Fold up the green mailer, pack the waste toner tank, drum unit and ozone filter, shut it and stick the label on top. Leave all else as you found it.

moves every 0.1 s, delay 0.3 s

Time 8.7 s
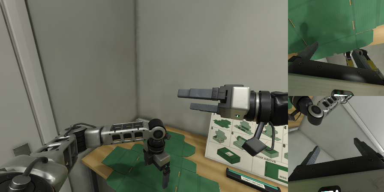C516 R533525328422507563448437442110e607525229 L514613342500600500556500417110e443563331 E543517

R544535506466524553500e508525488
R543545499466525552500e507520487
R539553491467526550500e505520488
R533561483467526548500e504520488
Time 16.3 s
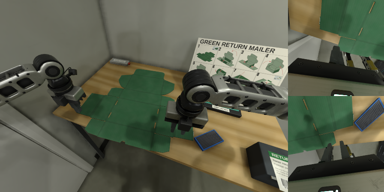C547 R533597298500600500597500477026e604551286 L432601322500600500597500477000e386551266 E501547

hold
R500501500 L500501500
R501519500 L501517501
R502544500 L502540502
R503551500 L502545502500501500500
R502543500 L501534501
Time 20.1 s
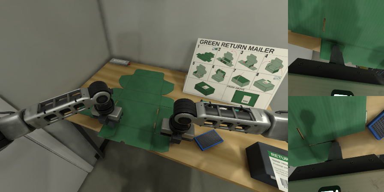C547 R533622299501600500597499476000e602562282 L466620315500600500597500477000e405567278 E501547

R479471506
R469474508
R463484510
R460497511
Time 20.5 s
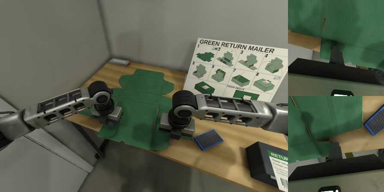C547 R530613300502600499597498476000e600559285 L466620315499600500597501477000e404567278 E501547

R462503511
R465510510 L500505500
R468517509 L500502500
R475525507 L500501500
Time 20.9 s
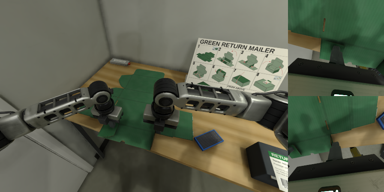C547 R515607303501600500597499476000e588559293 L466620315500600500597500477000e405567278 E501547

R482531505
R491526502
R497514501
R499508500
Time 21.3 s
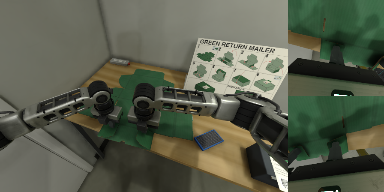C547 R502616306500600500597499476000e574562296 L466620315500600500597500477000e405567277 E501547

hold
hold
R499482502e501489506 L500476503
R501459506e503479511 L498455510
R515460521 L493462530
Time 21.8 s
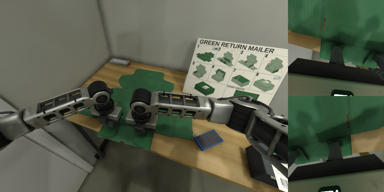C547 R500620307500600500597500476000e571565295 L466620315500600500597500477000e404567278 E501547

R531478535 L489483548
R541496542 L484499556
R545508540 L479509555
R547513536 L477512554
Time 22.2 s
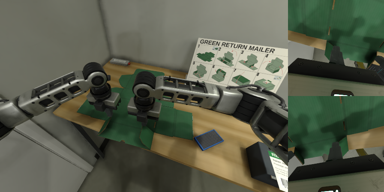C547 R505606313500600500597500476000e574558298 L464606324500600500597500477000e405562282 E501547

R546514534 L476513553
R543513532 L478513549
R539512529 L480512544
R533512525 L483511539
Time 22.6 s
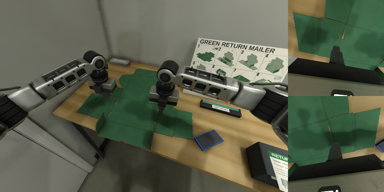C547 R525610330500600500597500476000e586555295 L455610348500600499597500477000e412559289 E501547

R527513520e505497499 L487512532
R522514517 L489514525
R514515511 L493515516
R504516504 L498516506
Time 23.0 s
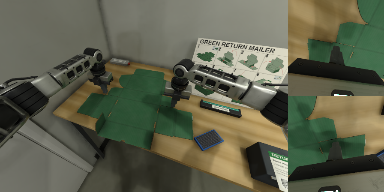C547 R540615343500600499597500476000e592555293 L446615366500600499597499477000e424555297 E501547

R500511500 L499512501
R499505500 L499505501
hold
hold
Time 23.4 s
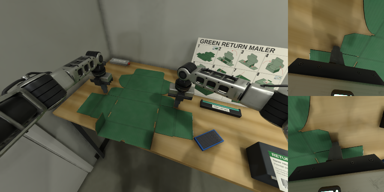C547 R545622347500600500597500476000e592555293 L444622371500600499597500477000e436552301 E501547

R497501502 L504501501
R496501504 L507500501
R496501504
hold
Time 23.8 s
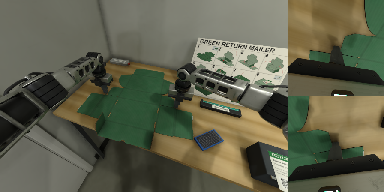C547 R545622347500600500597500476000e591556293 L444622371500600500597500477000e437552301 E501547

L502496500
L503491500
L504486500
L507481499
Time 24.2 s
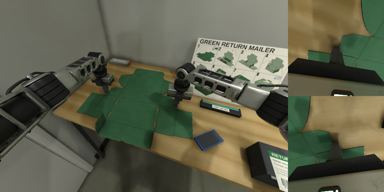C547 R545622348501600499597499476000e590556293 L445622372500600500597500477000e439552302 E501547

L514475497
L522472495e490493500
L531478493
L537488491
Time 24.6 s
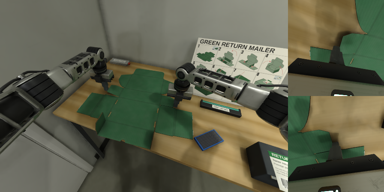C547 R545622348501600499597499476000e590556293 L447615371499600500597501477000e434551301 E501547

L542500490
L539506491
R498501501 L535513491
L530520492
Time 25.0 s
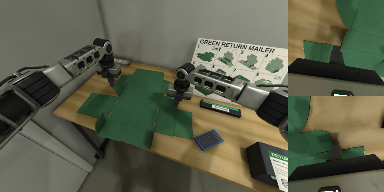C547 R545622348501600500597499476000e590556293 L460606368499600500597501477000e433549301 E501547

L523528494
L516532496
R497501501 L508523498
R496500501 L502511499
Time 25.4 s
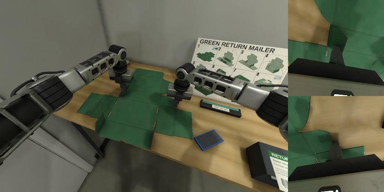C547 R544622348500600500597500476000e590556293 L475613365500600500597500477000e440553301 E501547

R496497501 L501508500
R496491501
R494485501
R493483502
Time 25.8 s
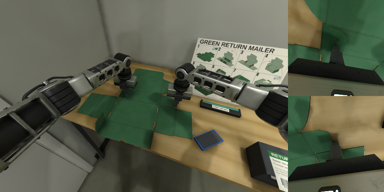C547 R544622348501600500597499476000e590556294 L478620364500600500597500477000e445556301 E501547

R494488502
hold
hold
hold
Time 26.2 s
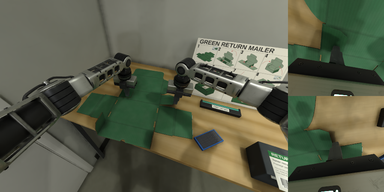C547 R543616348501600500597499476000e590554295 L478620364500600500597500477000e445556301 E501547

R488487503
R478475506
R467478509
R462489510
